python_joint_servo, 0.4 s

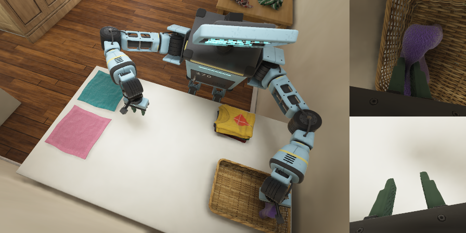R joints 144 61 -111 114 102 -88 50, 456 -316 177, 0 -1 -100, 0 -100 1, 40. L joints 126 34 -111 58 75 -90 24, 660 438 133, 5 51 -86, 2 -86 -51, 10. Torso joints 393. Base. Camera 825 -33 969, -45 -10 -88, -32 95 5
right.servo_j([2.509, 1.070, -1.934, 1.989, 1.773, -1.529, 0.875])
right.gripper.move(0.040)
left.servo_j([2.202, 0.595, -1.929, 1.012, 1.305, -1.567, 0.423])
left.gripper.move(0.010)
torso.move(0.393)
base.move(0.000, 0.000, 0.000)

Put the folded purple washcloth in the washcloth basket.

left.servo_j([2.143, 0.545, -1.917, 1.017, 1.289, -1.552, 0.498])
left.gripper.move(0.006)
